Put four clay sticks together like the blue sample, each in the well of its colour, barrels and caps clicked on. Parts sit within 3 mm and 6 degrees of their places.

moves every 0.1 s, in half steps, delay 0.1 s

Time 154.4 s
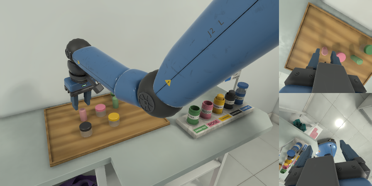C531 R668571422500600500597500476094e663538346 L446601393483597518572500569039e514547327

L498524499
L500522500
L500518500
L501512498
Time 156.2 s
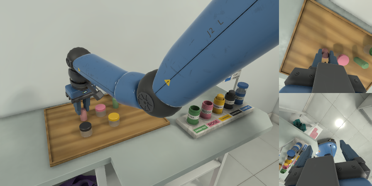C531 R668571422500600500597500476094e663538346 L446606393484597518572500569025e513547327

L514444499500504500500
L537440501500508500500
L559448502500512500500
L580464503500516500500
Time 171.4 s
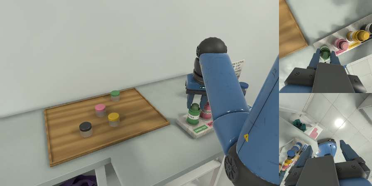C531 R668571422500600500597500476094e663538346 L554596387503597525599500489036e551563296

hold
L500488500
L498478499
L496468500500498500500
L489464498500496500500
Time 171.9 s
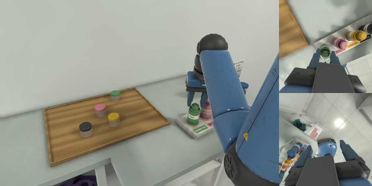C531 R668571422500600500597500476094e663538346 L553593387503597525599500489036e551563296

L474478496503492499500
L455494494503486499500
L430504489502480501500
L410506487502474501520
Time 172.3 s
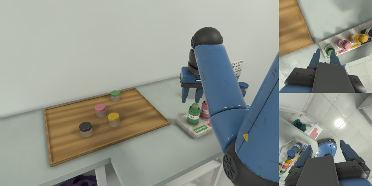C531 R668571422500600500597500476094e663538346 L544589385500596527600500499036e550563296

L397508486504470500500
L392508487503466502500
L390508486503466502500
L388508485503466502500
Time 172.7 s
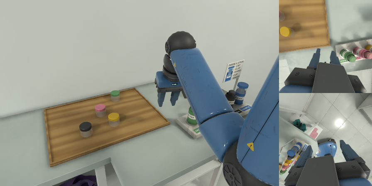C531 R668571422500600500597500476094e663538346 L523591383494596528598500520042e550563295

L388508485503466502500
L388508485503466502500
L388510485504466505500
L388508485504466505500
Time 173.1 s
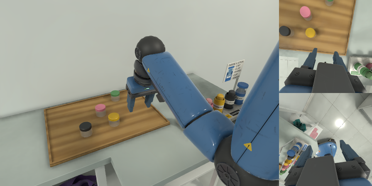C531 R668571422500600500597500476094e663538346 L499593380486595528590500544056e547563298

L389508483502466504500
L387508482502466504500
L391508484502466504500
L397508486502468504500
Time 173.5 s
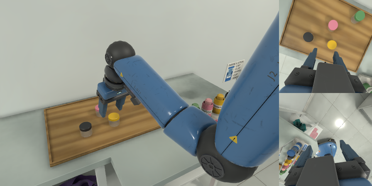C531 R668571422500600500597500476094e663538346 L471595376476594525573500568056e538561304

L410508487502474504500
L430510489503478502500
L450514494502484501500
L468516495501490503500
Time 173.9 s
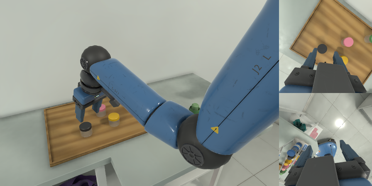C531 R668571422500600500597500476094e663538346 L456597374472593523562499579056e532560307

L486512496
L497508501
hold
hold
